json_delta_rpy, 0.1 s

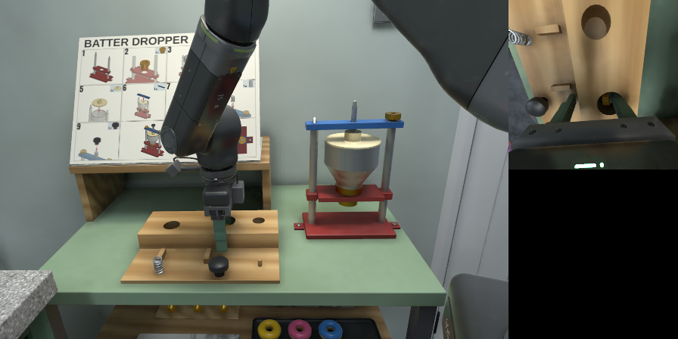R 548 -247 25, 0 0 -100, 36 -93 0, 66. Camera 246 261 392, 38 -85 -36, -92 -40 -4

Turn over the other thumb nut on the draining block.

{"arm": {"position": {"x": 0.2, "y": -0.5, "z": 7.1}}}
